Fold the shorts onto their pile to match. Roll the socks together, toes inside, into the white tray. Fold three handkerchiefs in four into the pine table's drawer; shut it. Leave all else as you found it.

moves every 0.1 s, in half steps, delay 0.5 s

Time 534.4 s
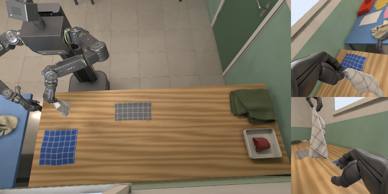C568 R307820366574565516542474413029t512519605i518560606m503560605r489561602l477562592e216773429 L359767356500600500547500588000t513463602i518453605m504456603r490458603l477457592e436726415

R534504493510536470500t500499500i500501500m500501500r500501500e533574527 L499476503
R532504494511536472500e536572525 L501478502
R532504494511534472500e541570524 L501478502
R532504494509532473500e546568525 L501478502
R530504496508532474500l500501500e551566525 L501478502
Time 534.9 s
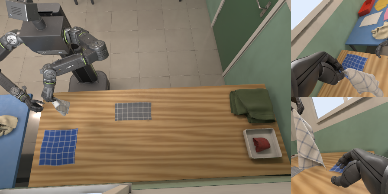C568 R315821364589545498510476403029t512518605i518560606m503560605r489561602l477563592e220790436 L359762356500600500547500588000t513463602i518453605m504456603r490458603l477457592e435724416

R528502497508530474500e551562525 L501480502
R528502497509528476500t500499500m500501500r500501500e552560524 L502482503
R527502498508526479500e553554521 L500484504
R524502497507524481500i500501500 L500484504
R522502498506522482500 L501484502
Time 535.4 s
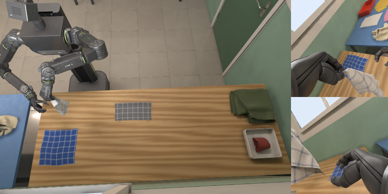C568 R321821362594529480484484403031t512518605i518561606m503561605r489562602l477563592e226802440 L359757356500600500547500588000t513463602i518453605m504456603r490458603l477457592e435723416

R521502499506520482500l500501500 L501486502
R518502498505516485500 L501488502
R513502499504514488500 L499490503
L499494503500498500500
hold
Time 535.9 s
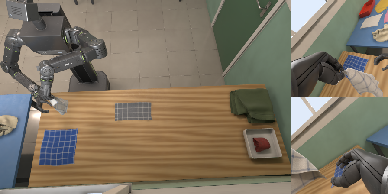C568 R326822360592515463464494407032t512517605i518562606m503562605r489563602l477564592e237813445 L359754356500600500547500588000t513463602i518453605m504456603r490458603l477457592e434722416

R501498502500502500500
hold
hold
hold
hold
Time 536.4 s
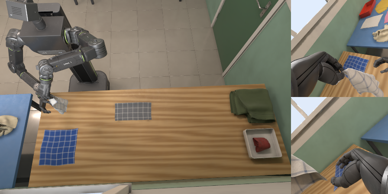C568 R329822359588509454454500411033t512517605i518562606m503562605r489563602l477565592e245820449 L359752356500600500546500589000t513463602i518453605m504456603r490458603l477457592e434721416

hold
R499500503
hold
hold
hold
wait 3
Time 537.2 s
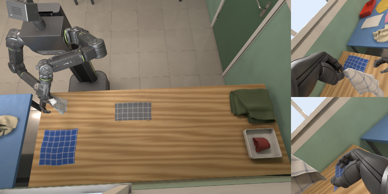C568 R329822359588509454454500411033t512517605i518562606m503562605r489563602l477565592e245820449 L359752356500600500546500589000t513463602i518453605m504456603r490458603l477457592e434721416

hold
R508498498499498498500
R515500493499496498500
R523500488499494498500
R528502488499494498500
R529502487498492497500
R531500486498492497500
R531500486498494497500 L499498503
R531498486499496498500
R534500486
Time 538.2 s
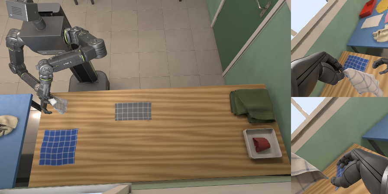C568 R332822358589508456456500410033t512517605i518562606m503562605r489563602l477565592e247821447 L359752356500600500546500589000t513463602i518453605m504456603r490458603l477457592e434721416

R534500486
R534498486
R532498487
R529498489
R522500494
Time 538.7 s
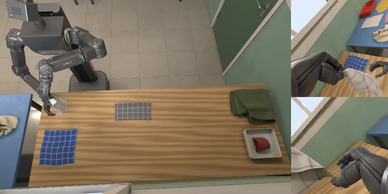C568 R339822355591505460460500408033t512517605i518562606m503562605r489563602l477565592e252822443 L359752356500600500546500589000t513463602i518453605m504456603r490458603l477457592e434721416

R514498496
hold
hold
hold
hold
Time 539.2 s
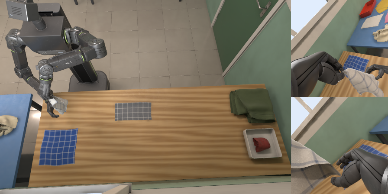C568 R346823351592505460460500408033t512517605i518562606m503562605r489563602l477565592e259823439 L359752356500600500546500589000t513463602i518453605m504456603r490458603l477457592e434721416

hold
R497500502
hold
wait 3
Rt500501500i500498500m500498500r500498500l500498500
R503498501t500503500i500496500m500497500r500497500l500499500
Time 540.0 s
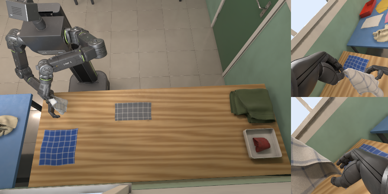C568 R347822351591506460460500408033t512517605i518562606m503562605r489563602l477565592e260823438 L360752356500600500546500589000t513463602i518453605m504456603r490458603l477457592e434721416

R504498500t501504500i500497500m500499500l500497500
R506498499t501509498i500495499m500498499r500496500l500496500
Rt501500500i500499500m500499500
R504500500t500504499i500496499m500498499
Rt499498501i499500500m500499500
Rt500499500r500498500l500498500
Rt500504499i500498500m500499500
Rt500501500i500499500m500497500
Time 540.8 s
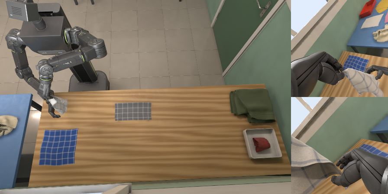C568 R348823351591506460460500408023t513523604i518558605m503560605r489559602l477561592e260823438 L359752356500600500546500589000t513463602i518453605m504456603r490458603l477457592e434721416

Rt500504500m501500500
Rt500499501m500499501
Rt500501500i500499500
Rt500505499i500496500m500498500r500498500l500498500
Rt500501500i500498500m500496499
Rt500504499m500498499
